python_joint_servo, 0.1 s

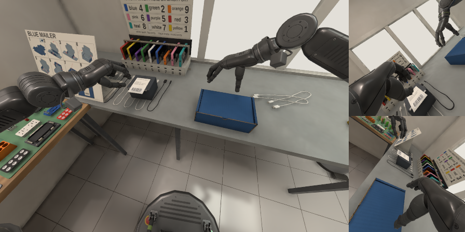R joints 109 42 -84 84 112 -63 -28, 594 -118 146, 3 8 -100, 36 93 9, 96, tips 15 -12 123, 21 101 126, 4 107 126, -13 107 122, -28 104 102. L joints 68 85 -51 123 79 -18 9, 539 263 178, 56 -33 -76, -62 44 -65, 20, tips 15 -30 125, 24 -64 125, 6 -64 126, -10 -40 66, -21 -39 59. Torso joints 143. Base. Head 8 40. Camera 190 13 447, 59 11 -80, 14 -99 -3
right.servo_j([1.900, 0.729, -1.459, 1.474, 1.960, -1.091, -0.497])
right.gripper.move(0.096)
right.move_thumb(0.015, -0.012, 0.123)
right.move_index(0.021, 0.101, 0.126)
right.move_middle(0.004, 0.107, 0.126)
right.move_ring(-0.013, 0.107, 0.122)
right.move_little(-0.028, 0.104, 0.102)
left.servo_j([1.195, 1.487, -0.891, 2.140, 1.372, -0.314, 0.155])
left.gripper.move(0.020)
left.move_thumb(0.015, -0.030, 0.125)
left.move_index(0.024, -0.064, 0.125)
left.move_middle(0.006, -0.064, 0.126)
left.move_ring(-0.010, -0.040, 0.066)
left.move_little(-0.021, -0.039, 0.059)
torso.move(0.143)
base.move(0.000, 0.000, 0.000)
head.move(0.140, 0.699)

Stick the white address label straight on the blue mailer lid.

right.move_thumb(0.014, -0.012, 0.123)
right.move_index(0.021, 0.105, 0.124)
right.move_middle(0.004, 0.106, 0.125)
right.move_little(-0.028, 0.105, 0.102)
left.servo_j([1.141, 1.501, -0.882, 2.176, 1.063, -0.270, 0.449])
left.move_index(0.024, -0.065, 0.125)
left.move_middle(0.006, -0.065, 0.126)
left.move_ring(-0.010, -0.040, 0.065)
